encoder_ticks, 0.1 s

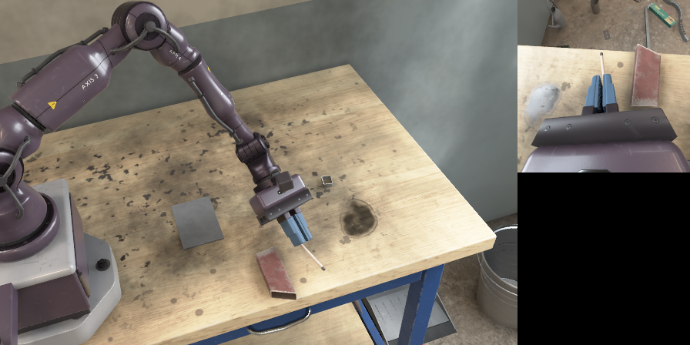R joints -28 67 -21 95 -60 41 -33, 444 -63 45, 21 -78 -59, -97 -26 0, 4. Camera 217 -669 805, 19 71 -68, 95 -31 -6
1732,2807,1805,3132,1370,2510,1668,4

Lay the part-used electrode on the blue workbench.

1732,2814,1804,3128,1368,2506,1673,0
